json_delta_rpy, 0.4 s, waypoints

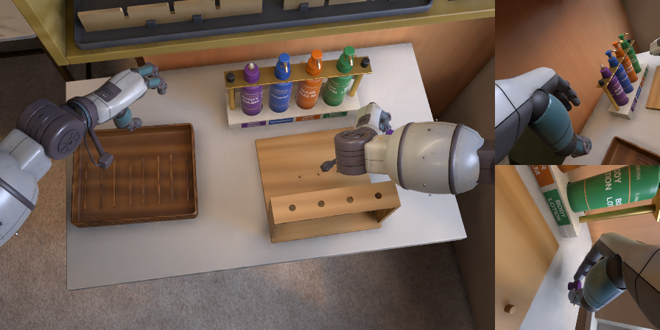R 711 -346 43, -7 -68 -73, 99 -10 0, 7, tips 21 39 153, 24 77 155, 9 56 78. L 756 235 268, 23 -21 -95, -71 63 -31, 67, tips 22 -14 153, 30 -102 155, 6 -102 154. Base. Camera 263 77 1195, 33 -4 -94, -13 -99 0

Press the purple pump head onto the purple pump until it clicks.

{"right": {"position": {"x": 0.0, "y": 0.1, "z": -4.6}, "rotation": {"roll": 0.0, "pitch": 0.1, "yaw": 0.0}, "grip": 0.00, "thumb": {"thumb_x": 3.0, "thumb_y": 15.0, "thumb_z": -4.0}, "index": {"index_x": 2.2, "index_y": -14.7, "index_z": -4.4}, "middle": {"middle_x": 0.0, "middle_y": 0.1, "middle_z": 0.1}}, "left": {"position": {"x": -0.2, "y": -0.1, "z": 0.2}, "thumb": {"thumb_x": 0.0, "thumb_y": 0.4, "thumb_z": 0.0}, "index": {"index_x": 0.0, "index_y": -0.6, "index_z": -0.2}, "middle": {"middle_x": 0.0, "middle_y": -0.7, "middle_z": -0.3}}, "base": {"forward": 0.1, "left": 0.0, "turn_left": 0.0}}
